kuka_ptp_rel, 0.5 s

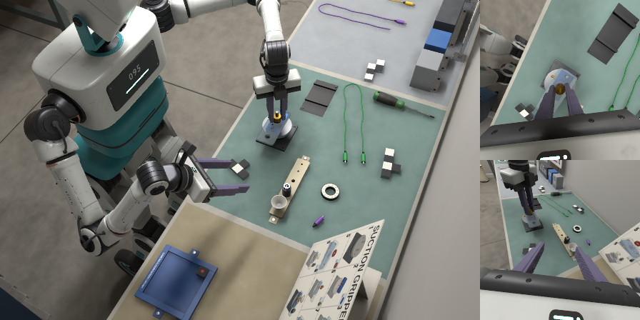R joints 37 24 -14 120 -114 94 -12, 486 -76 177, 37 68 -63, 88 -48 0, 80. L joints 93 48 -89 104 -87 92 -172, 457 219 90, 0 0 -100, 74 67 0, 25. Torso joints 357. Base. Camera 906 -639 1243, -33 47 -82, 86 50 -6

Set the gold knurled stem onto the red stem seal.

R: PTP_REL {A1 -0.02, A2 0.03, A3 0.04, A4 0.10, A5 0.03, A6 0.02, A7 0.05}
L: PTP_REL {A1 -0.14, A2 0.26, A3 0.06, A4 0.29, A5 -0.11, A6 -0.27, A7 -0.41}
L: GRIP(39.9)
